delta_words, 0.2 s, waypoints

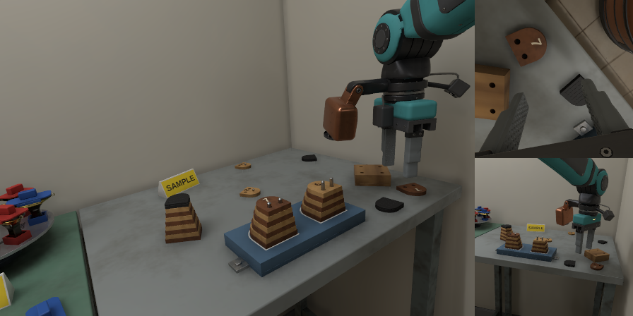R 281 193 510, -1 100 0, 5 1 -100, 58. Camera 263, -3 28 96, 99 11 0

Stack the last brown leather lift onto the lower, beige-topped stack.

R right 42 down 25 away 21 ccw 8 tipright 1
